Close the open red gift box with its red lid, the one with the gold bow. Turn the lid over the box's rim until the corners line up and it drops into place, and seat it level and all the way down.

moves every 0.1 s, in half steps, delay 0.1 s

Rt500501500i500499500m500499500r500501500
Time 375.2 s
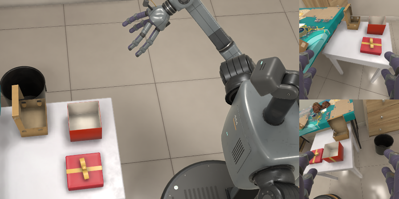C557 R516854545429563469486530594151t522413676i522587676m478587676r478413676e636878527 L471867358460559570591513540151t522588676i522412676m478412676r478588676e598865296

R492500497t500503501i500496501m500496501r500504501
R480502492t500510503i500484504m500484504r500516504
R465504484t500504501i500495502m500495502r500505502
R450504476503500501500t500509502i500486503m500486503r500514503
R437504467t500498499i500501499m500501499r500499499
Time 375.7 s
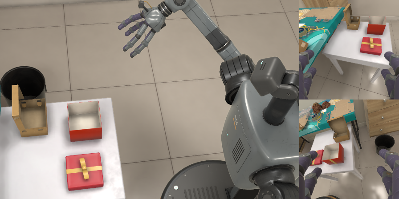C557 R510855542429563469486530594139t522420678i522578679m478578679r478422679e635877528 L471867358460559570591513540151t522588676i522412676m478412676r478588676e598865296

R425506457503500501500t500504501i500492501m500492501r500508501
R421508448504500503500t500494497i500511496m500511496r500489496
R420510441504500503500t500495498i500510497m500510497r500490497
R422510436505498502500
R426510432505498502500e451490522
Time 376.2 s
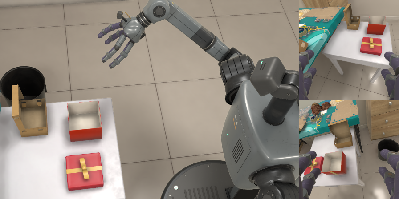C557 R489857529429564471485526595146t522417676i522582677m478582677r478418677e624875536 L471867358460559570591513540151t522588676i522412676m478412676r478588676e598865296

R432512424505500502500
R436514420505500502500
R441516417506498504500
R447518415504498504500
R452520412504498504500
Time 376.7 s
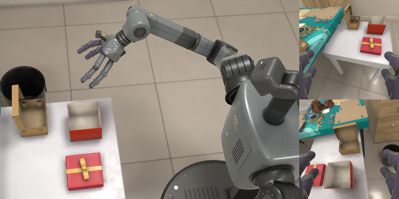C557 R471861508428565474483521596149t522416676i522584676m478584676r478416676e611870542 L471867358460559570591513540151t522588676i522412676m478412676r478588676e598865296

R458520409506498504500e448490508
R465524406506498504500
R473528404507500505500
R479532403507500505500e454502493
R485534402507500505500e455512482
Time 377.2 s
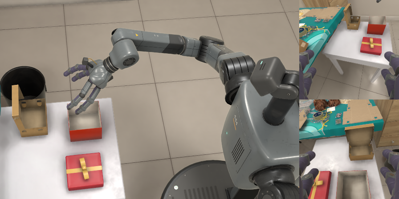C557 R460869480426564478482513598149t522416676i522584676m478584676r478416676e594867544 L471867358460559570591513540151t522588676i522412676m478412676r478588676e598865296

R493538403507500505500e461520475
R501544406505500506500e471528468
R509548409505500506500e479534461
R514552411505500506500e486538458
R521556416505500506500e495538458
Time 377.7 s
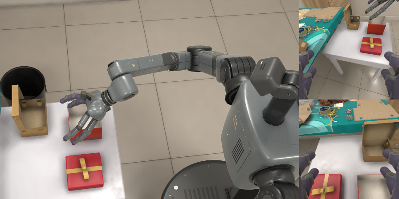C557 R460882455423561483483506598149t522416676i522584676m478584676r478416676e586875535 L471867358460559570591513540151t522588676i522412676m478412676r478588676e598865296

R526562422504500504500e504536458
R523550442504500503500e501520475
R515528468e492496502
R509514487501500502500e485478519
R505510488e474466528
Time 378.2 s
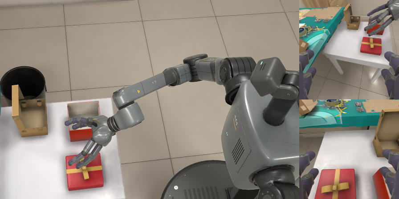C557 R465893442421560486483502599149t522416676i522584676m478584676r478416676e585877531 L471867358460559570591513540151t522588676i522412676m478412676r478588676e598865296

R507512488e464454536
R506512490e460446537
R507512488e457442535
R507512488500498500500e452436530
R507514492502500499500e453436527
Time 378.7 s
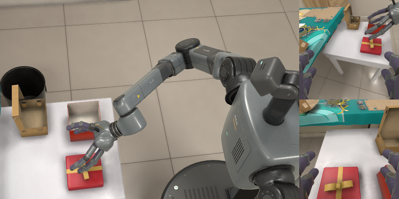C557 R467896439421559486483502599149t522416676i522584676m478584676r478416676e576867539 L471867358460559570591513540151t522588676i522412676m478412676r478588676e598865296

R506512490502500499500e452436519
R507510488e452436515
R506512495e454432511
R508514494e457436508
R507512492e458442501
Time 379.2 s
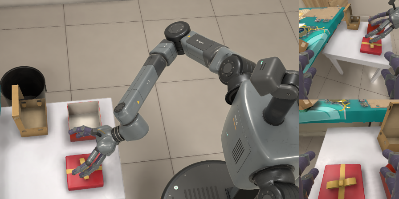C557 R468899437420559486484501599149t522416676i522584676m478584676r478416676e563849544 L471867358460559570591513540151t522588676i522412676m478412676r478588676e598865296

R508514494e461444497
R508514494e463446494
R509512491e463450487
R508512494502500499500e462448485
R507514492e463452483
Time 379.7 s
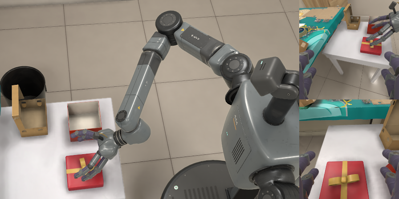C557 R470903435420559486483501599149t522416676i522584676m478584676r478416676e553834543 L471867358460559570591513540151t522588676i522412676m478412676r478588676e598865296

R508512489500500500500e463452478
R508512494e463448476
R510516493e459444467
R513522489e452438452
R513524491e450436449
